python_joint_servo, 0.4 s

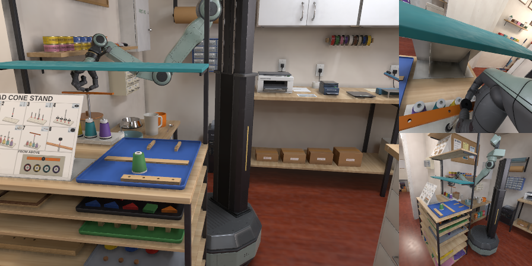R joints 27 32 93 31 -98 -18, 680 -152 1079, -4 26 -97, 99 15 0, 10, tips 22 35 129, 23 76 131, 8 53 78, -13 49 70. Torso joints 741. Base. Camera 1096 1293 1327, -57 -76 -31, -80 60 0
arm.servo_j([0.467, 0.559, 1.624, 0.546, -1.711, -0.315])
arm.gripper.move(0.010)
arm.move_thumb(0.022, 0.035, 0.129)
arm.move_index(0.023, 0.076, 0.131)
arm.move_middle(0.008, 0.053, 0.078)
arm.move_ring(-0.013, 0.049, 0.070)
torso.move(0.741)
base.move(0.000, 0.000, 0.000)

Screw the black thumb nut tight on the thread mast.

arm.servo_j([0.348, 0.420, 1.869, 0.128, -1.609, 0.273])
arm.gripper.move(0.009)
arm.move_thumb(0.023, 0.034, 0.129)
arm.move_index(0.024, 0.074, 0.130)
arm.move_middle(0.008, 0.053, 0.083)
arm.move_ring(-0.013, 0.050, 0.074)
